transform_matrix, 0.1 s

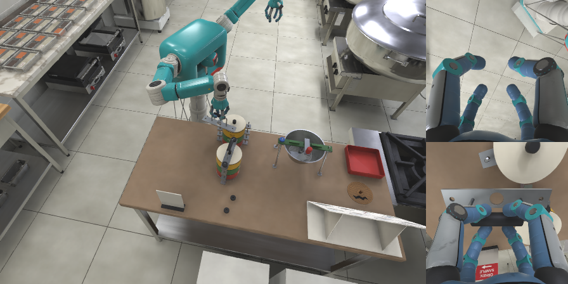R 449 -350 286, 0 0 -100, 83 -56 0, 24, tips 0 -19 123, 19 0 123, 0 19 122, -19 0 123. L 327 368 447, 0 0 -100, 1 -100 0, 42, tips 0 28 123, 28 0 123, 0 -28 123, -28 0 123. Base. Camera 916 -1037 1201, -35 47 -81, 80 60 0
right matrix: 0.563 0.827 0.002 0.449 0.827 -0.563 -0.003 -0.350 -0.001 0.003 -1.000 0.286; gripper: 0.024; thumb: 0.000 -0.019 0.123; index: 0.019 0.000 0.123; middle: 0.000 0.019 0.122; ring: -0.019 0.000 0.123
left matrix: 1.000 0.007 -0.001 0.327 0.007 -1.000 0.000 0.368 -0.001 0.000 -1.000 0.447; gripper: 0.042; thumb: 0.000 0.028 0.123; index: 0.028 0.000 0.123; middle: 0.000 -0.028 0.123; ring: -0.028 0.000 0.123
base: 0.000 0.000 0.000

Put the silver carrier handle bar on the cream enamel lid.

right matrix: 0.461 0.887 -0.001 0.472 0.887 -0.461 -0.002 -0.307 -0.002 0.000 -1.000 0.289; gripper: 0.009; thumb: 0.000 -0.010 0.119; index: 0.008 0.000 0.118; middle: 0.001 0.007 0.117; ring: -0.006 0.000 0.117
left matrix: 1.000 0.007 -0.001 0.327 0.007 -1.000 -0.001 0.367 -0.001 0.001 -1.000 0.448; thumb: 0.000 0.027 0.123; index: 0.027 0.000 0.123; middle: 0.000 -0.027 0.123; ring: -0.027 0.000 0.123
